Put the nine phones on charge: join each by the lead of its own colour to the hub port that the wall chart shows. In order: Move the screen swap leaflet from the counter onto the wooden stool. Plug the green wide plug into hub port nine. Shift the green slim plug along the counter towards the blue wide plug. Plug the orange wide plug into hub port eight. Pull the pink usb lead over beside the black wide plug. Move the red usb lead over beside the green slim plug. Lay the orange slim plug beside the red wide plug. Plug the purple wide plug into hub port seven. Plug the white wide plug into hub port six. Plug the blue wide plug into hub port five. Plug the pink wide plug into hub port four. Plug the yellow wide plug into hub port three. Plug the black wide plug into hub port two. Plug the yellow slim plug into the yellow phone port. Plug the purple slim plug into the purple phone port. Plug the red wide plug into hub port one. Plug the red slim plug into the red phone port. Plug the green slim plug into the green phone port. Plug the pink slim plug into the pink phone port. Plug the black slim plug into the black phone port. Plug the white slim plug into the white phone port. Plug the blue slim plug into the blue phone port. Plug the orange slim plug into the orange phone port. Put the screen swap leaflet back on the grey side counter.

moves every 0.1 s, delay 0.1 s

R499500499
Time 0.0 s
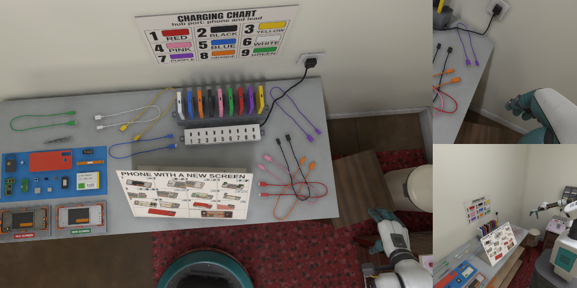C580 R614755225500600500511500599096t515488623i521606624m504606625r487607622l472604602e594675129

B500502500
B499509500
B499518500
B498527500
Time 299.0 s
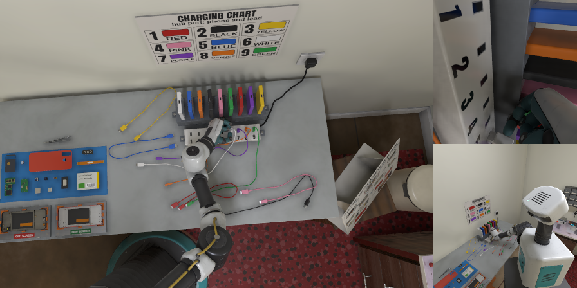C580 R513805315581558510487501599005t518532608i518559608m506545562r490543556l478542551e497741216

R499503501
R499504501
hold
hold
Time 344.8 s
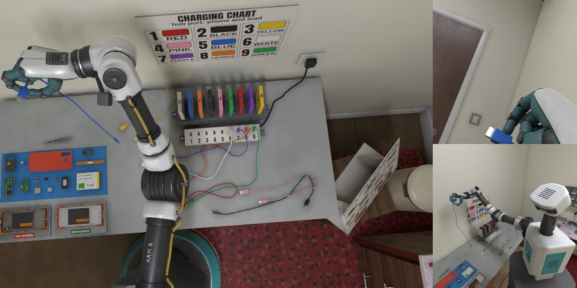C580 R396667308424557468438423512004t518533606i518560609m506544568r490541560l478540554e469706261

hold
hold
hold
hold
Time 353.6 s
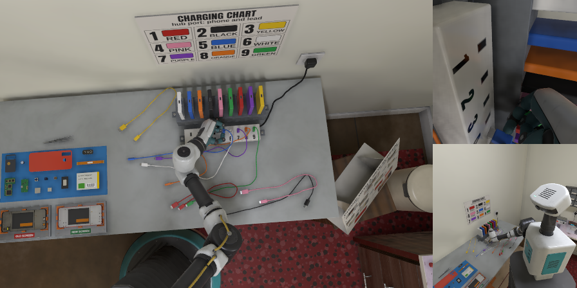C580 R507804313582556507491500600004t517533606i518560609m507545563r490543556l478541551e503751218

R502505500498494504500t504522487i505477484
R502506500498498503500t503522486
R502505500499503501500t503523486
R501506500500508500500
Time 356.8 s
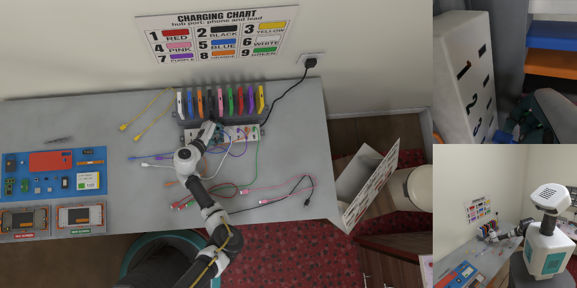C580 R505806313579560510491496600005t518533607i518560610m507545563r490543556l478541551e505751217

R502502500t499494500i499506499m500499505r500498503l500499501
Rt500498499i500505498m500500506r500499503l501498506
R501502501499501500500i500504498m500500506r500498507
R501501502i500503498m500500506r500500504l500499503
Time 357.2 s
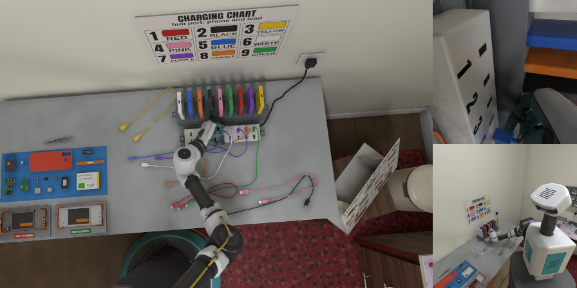C580 R506806313579560508492497600011t517528607i517565608m507544568r490542559l478540555e504751217

R502497503501501498500t500501500m500499505r500500504l500500502
R503492504502501496500r500500502l500500502
R503491504504501494500i500500501
R502491503504500494500i500498501r500500502l501500502
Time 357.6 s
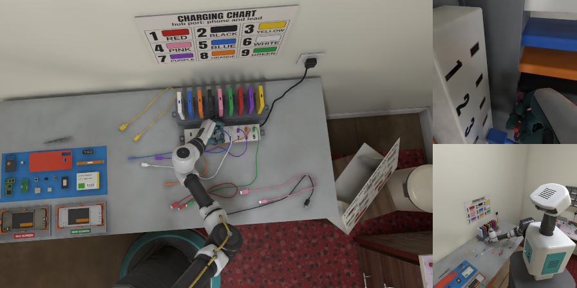C580 R506803314582557509493495600011t517529606i517567606m507543574r490541564l478539558e504751217

R501495501503500496500r500499502
Ri500498501
hold
Rt500504500i500495500
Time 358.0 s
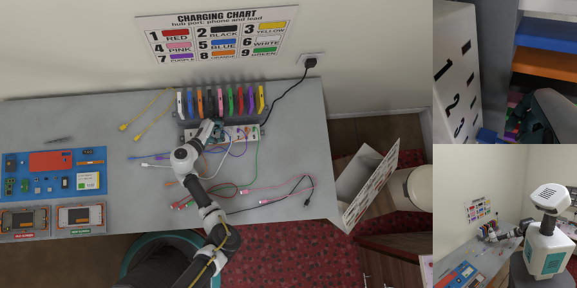C580 R506801314584553511493492599009t517530606i517565608m507543574r490540566l479539560e503752217

Ri501495500
Ri501495500
Rt500502500i501495500
Rt500502500i500495500
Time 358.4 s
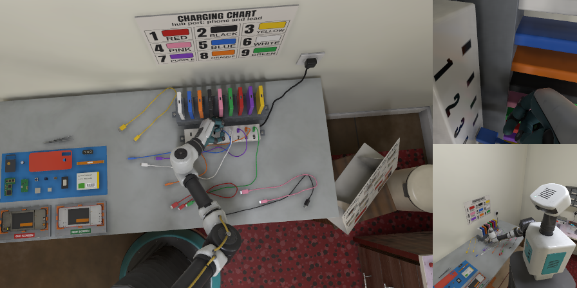C580 R506801314584553511493492599003t517533607i518559608m507543574r490540566l479539560e503752217

Rt500502500i500495500
Rt500503500i500495500
Rt500503500i501495499
Rt500503500i501495499
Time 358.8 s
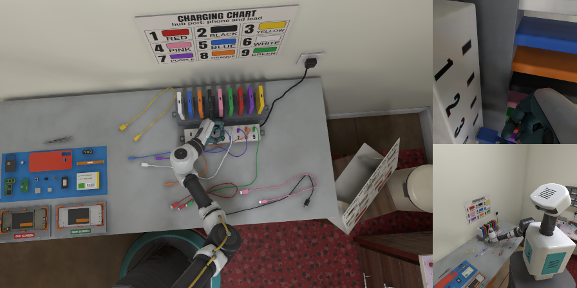C580 R506801314584553511493492599000t517536607i519553608m507543574r490540566l479539560e503752217

Rt500503500i501495499
Rt500504500
Rt500505500i500496498
Rt500501499i500499498
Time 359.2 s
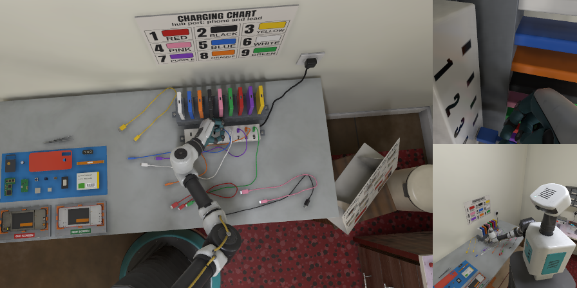C580 R506801314584553511493492599000t517538607i519551609m507543574r490540566l479539560e503752217

Rt501509494i502490493m500500499r500500499l500500499
Rt503517488i504483486m500500497r500500497l500500497
Rt504523483i505478481
Rt504522484i505481483m500500497r500500497l501500497
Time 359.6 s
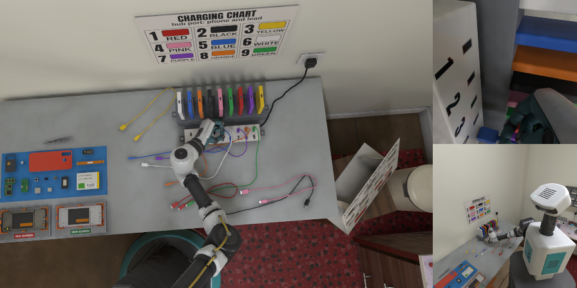C580 R507801314584553511493492599000t517540605i520548607m507543572r490540564l479539558e503752217

Rm500500497r500500497l501501498
Rm500500497l501501498
Rm500500497r500500497l500500498
R501503500m500500497l500500498
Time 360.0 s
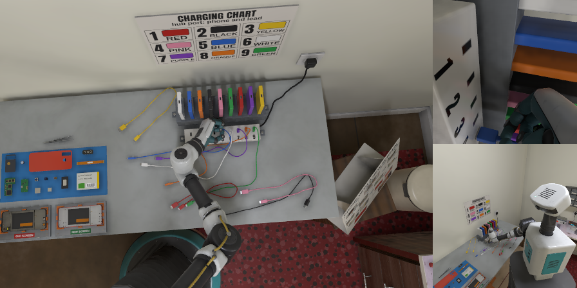C580 R506801314584553511493492599000t517540606i520549607m507543568r491540561l479540555e503752217

Rm500500497r500500497l500500498
R502503500m500500497l500501498
R502504500r499501498
R503506500m500501498l500501499
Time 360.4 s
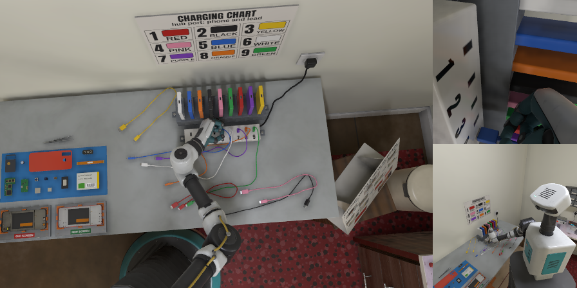C580 R506801314584553511493491599000t517540605i520549607m507543565r491540558l479540552e503752217

R503507499l500501499
R503508499499500501500t505521485m500501499r500501499
R503510499
R504511498499501501500r500502499
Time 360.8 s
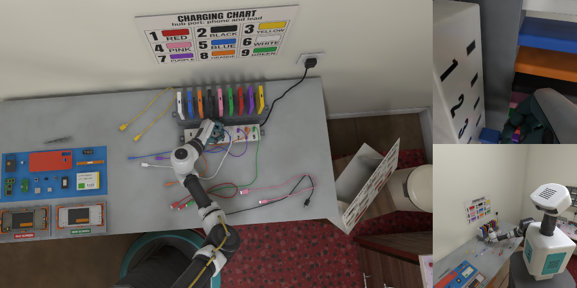C580 R506802314584553511492492599000t516541605i520549607m507545563r490541557l478542551e502752217

R503511498
R504513498
hold
Rt505521486
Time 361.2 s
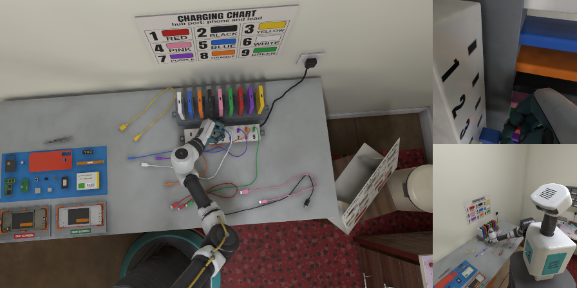C580 R507802314584553511493491599000t516541605i520549607m507545563r490543556l478542551e502753217

hold
hold
R502507498
R501501499i505481484
Rt504514491i503487489m500500502r500499502l500499501
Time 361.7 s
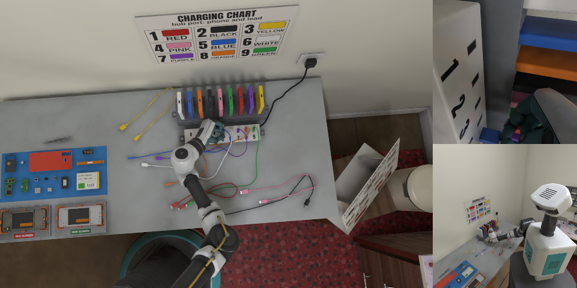C580 R507802314584554510493492599000t516541605i520549607m507545563r490543556l478542551e502752217

R502501499t502501498i500501497m500499504r500499504l501498503
Rt502492503i499512501m499499509r500497507l501498507
Rt502490503i498514501m499499506r500498507
Rt502490503i498513502r500499505
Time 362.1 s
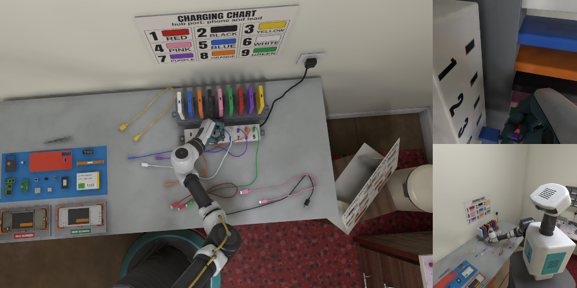C580 R507802314584554510493492599000t516539604i519552606m507544567r490541560l479540555e503752217

Rt501495500i499505500m500500502l500500502
Rt500499499i500500501m500500502r500500502
R500500500i500498500m500500502
R496497499m500500502
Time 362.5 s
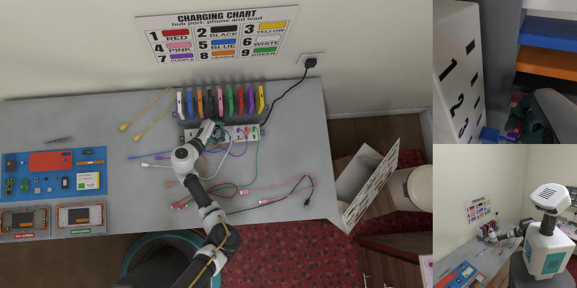C580 R507802314584554510493492599008t518531607i518564608m506543572r490540565l479539559e503752217

R492492499t500501500
R488486497
R486482494t500497500i500503499
R482478489499499501500
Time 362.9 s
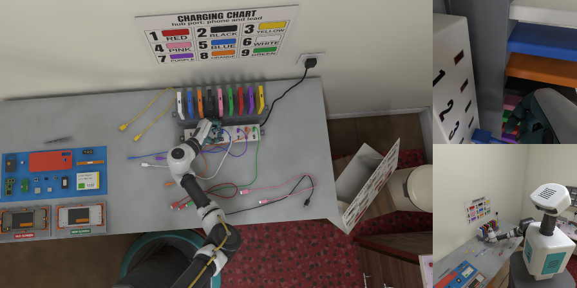C580 R503798313584554510493492599006t518532606i518563608m506543574r490540566l479539559e503751217

R476475486497498503500i500503500
R464478483495496509500
R451482482492493515500
R441486485489492520500
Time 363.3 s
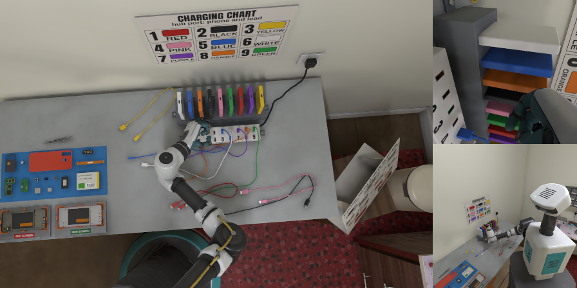C580 R491788308580559511490495599011t517529606i518566608m506543574r490540566l479539559e507748218

R435488491487492523500
R431489496487492524500
R432490498487491524500
R440491498489492522500
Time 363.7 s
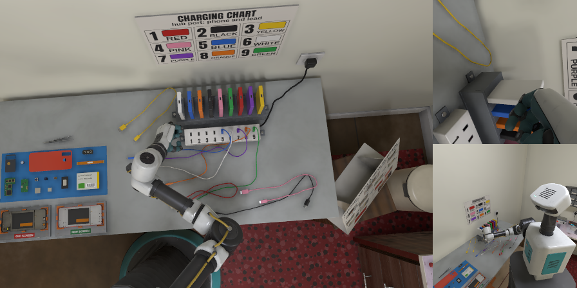C580 R459783303553584506476508597011t518529606i518566608m506543574r490540566l479539559e498750224

R450492498491493520500
R463495498493495515500
R476496499495496510500
R489499499498498506500
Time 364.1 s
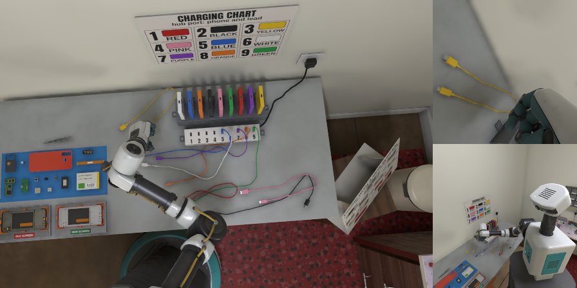C580 R439780303532595500465512593011t518529606i518566608m506543574r490540566l479539559e491752227

hold
hold
hold
hold
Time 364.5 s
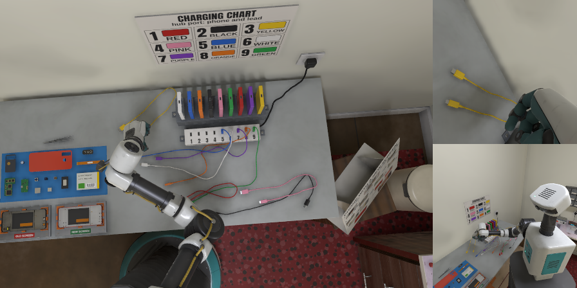C580 R436780302527596499463512592011t518529606i518566608m506543574r490540566l479539559e490752228

hold
R503501500
hold
hold
R503501500
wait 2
B499499498
B496496494
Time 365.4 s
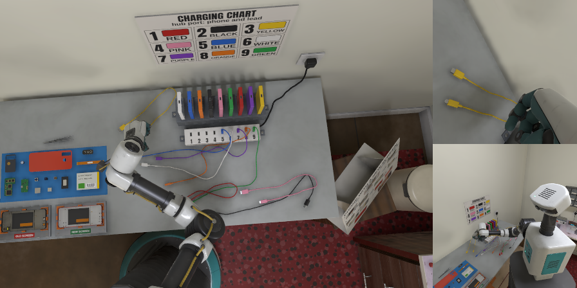C580 R436780302527596499463512592011t518529606i518566608m506543574r490540566l479539559e491752228

B492491488
B487487481
B483483475
B479479470
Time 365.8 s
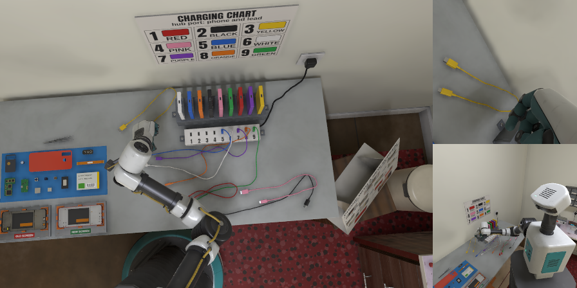C580 R446780302528596498466512593011t518529606i518566608m506543574r490540566l479539559e499751226

R503500500500500500500 B476476465
B473473460
R502501499 B470471457
B468469456
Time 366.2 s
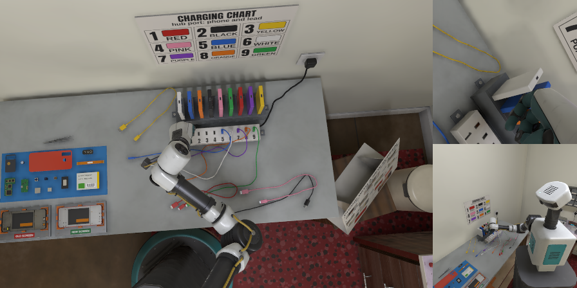C580 R478780300527596495476512596011t518529606i518566608m506543574r490540566l479539559e521752219

B468469455
B469470454
B469471455
B470471456
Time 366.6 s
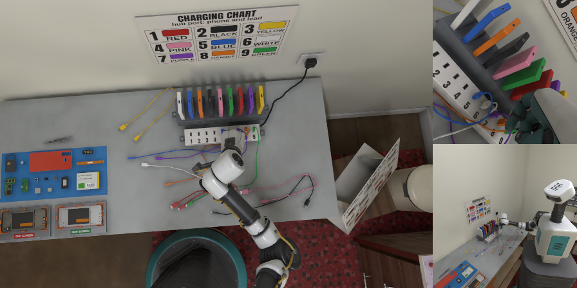C580 R518780292526596491490512599011t518529606i518566608m506543574r490540566l479539559e547754205

B472472458
B475475462
B478478467
B481481473
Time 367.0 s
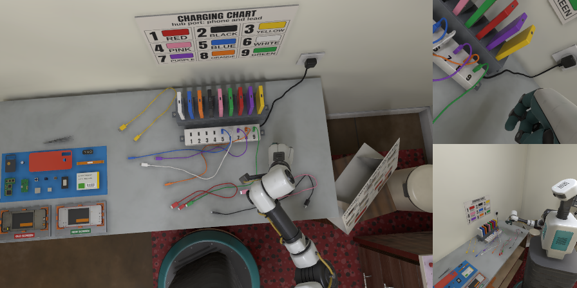C580 R554780279524596488503512599011t518529606i518566608m506543574r490540566l479539559e571753190

B485485478
B489489483
B493493490
hold
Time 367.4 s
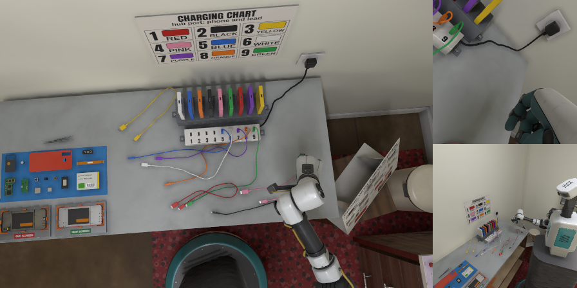C580 R573780270524596486510512599011t518529606i518566608m506543574r490540566l479539559e584754180

hold
R497502500500500501500
R491505498501499504500
R483510495501497509500
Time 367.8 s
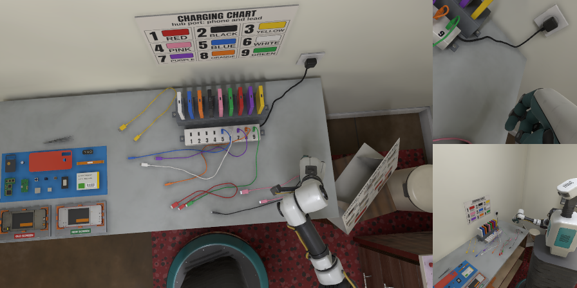C580 R573780270522597486510512599011t518529606i518566608m506543574r490540566l479539559e585753178

R472515492502495515500
R464519490503494519500
R456524486503492524500
R451527484503491528500
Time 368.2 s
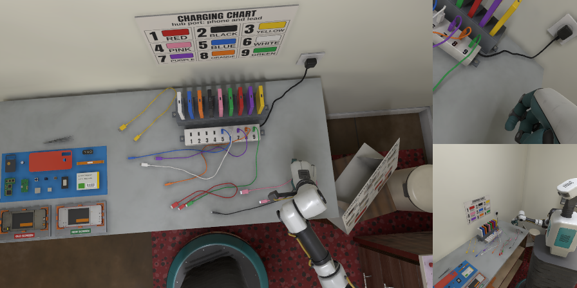C580 R563786267505599490502510600011t518529606i518566608m506543574r490540566l479539559e588753174

R450528482504492531500
R453528482504494531500
R462530486504496524500
R471530491503497516500
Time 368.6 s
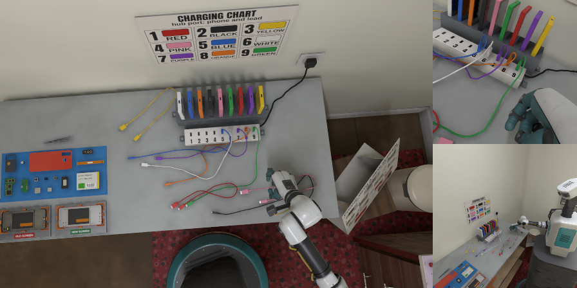C580 R541797261466594494488502599011t518529606i518566608m506543574r490540566l479539559e590755164

R480526495502499509500
R488519498
R494511499
hold
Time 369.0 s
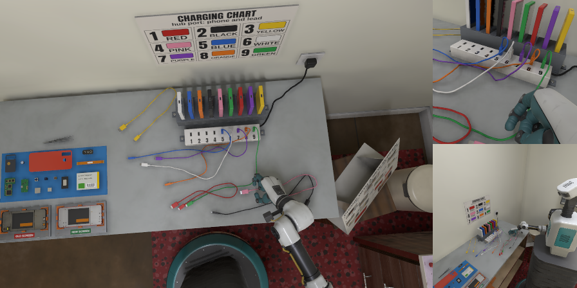C580 R532807258451587496486497599011t518529606i518566608m506543574r490540566l479539559e582762159

hold
hold
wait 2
R497500500
hold
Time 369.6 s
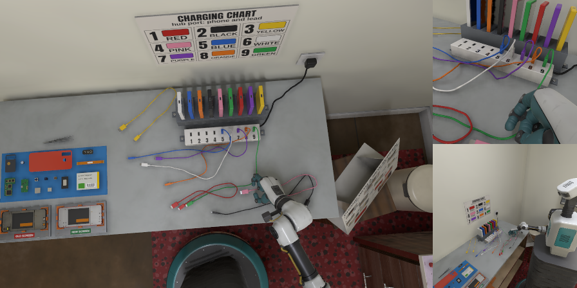C580 R532808258452587496486497599011t518529606i518566608m506543574r490540566l479539559e581762159

hold
hold
R495510500500494500500
R491518500500489500500
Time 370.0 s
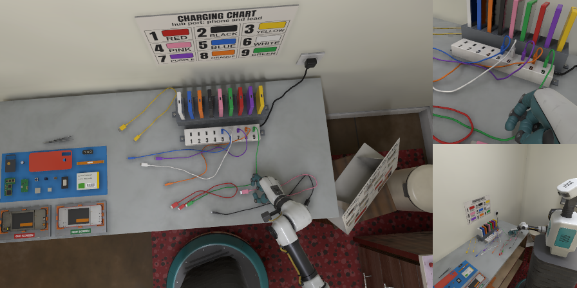C580 R530809258452587494483497598011t518529606i518566608m506543574r490540566l479539559e579763159

R489521499500488500500
R489519498500490500500
R491517498500494500500
R493514498
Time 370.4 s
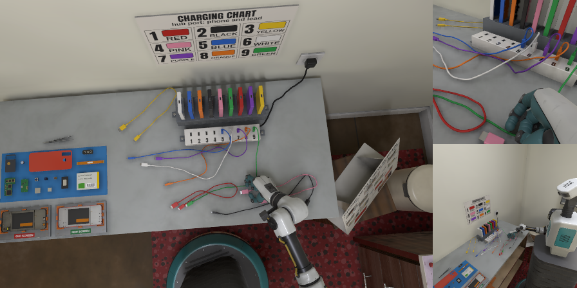C580 R527816258453587488469497595011t518529606i518566608m506543574r490540566l479539559e575765163

R494510498
R496507499
hold
hold
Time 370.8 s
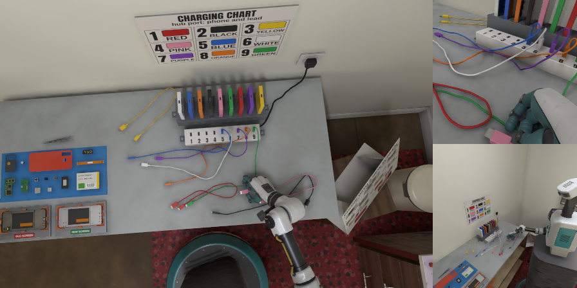C580 R525819257453587488469496595011t518529606i518565607m506543574r490540566l479539559e572766163

Rt500504501i500496501
R498505498
Ri500496501
Rt499503500i499501500
Ri500502500
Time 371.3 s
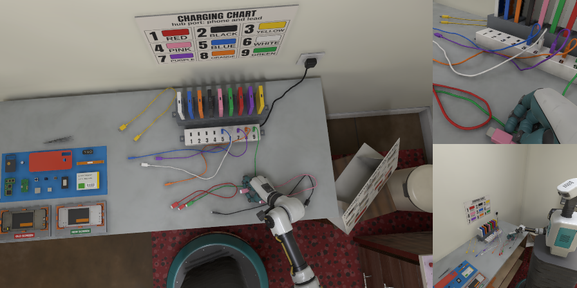C580 R525819258453587488469496595007t518532606i518563607m506543574r490540566l479539559e572767163

Rt499499500i500500501
Rt500501498i501495499m500500499r500501499l500500499
Rt500506497i501490497m500500497r500500497l500500497
Rt501510495i502488495l501500497
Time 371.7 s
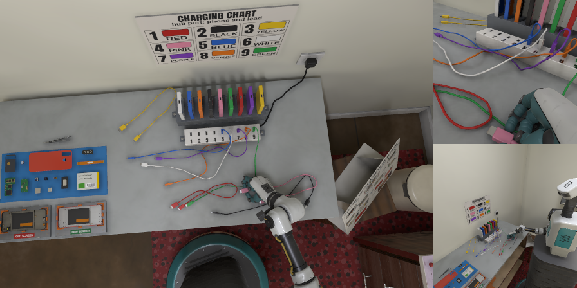C580 R525819258453587488469496595005t518533606i518563607m506543574r490540566l479539559e571767163

Ri502489496m500500497r500500497
Rt501510496m500500497r500500497l501501498
Ri502489496m500500497r500500497l500500498
Rm500500497r500500497l500500498
